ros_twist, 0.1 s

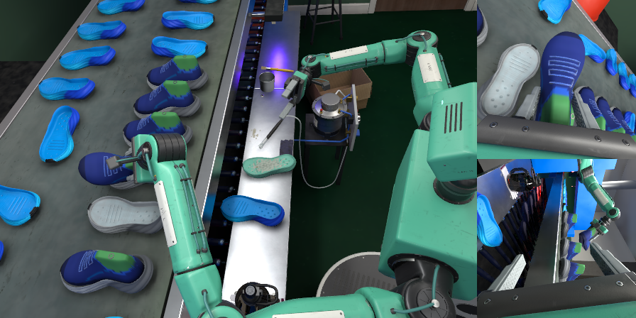R 548 -316 1053, 18 98 -9, -13 11 98, 110. L 795 178 1225, 75 -6 -66, 39 -77 50, 53. Base. Camera 254 540 1920, 32 -53 -78, -91 -39 -11

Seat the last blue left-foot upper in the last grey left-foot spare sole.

right_twist: {linear: {x: 0.000, y: 0.000, z: 0.000}, angular: {x: 0.00, y: 0.00, z: 0.00}}
right_gripper: {position: 0.110}
left_twist: {linear: {x: 0.048, y: 0.072, z: -0.064}, angular: {x: 0.50, y: 0.13, z: -0.17}}
left_gripper: {position: 0.044}
cmd_vel: {linear: {x: 0.000, y: 0.000}, angular: {z: 0.00}}
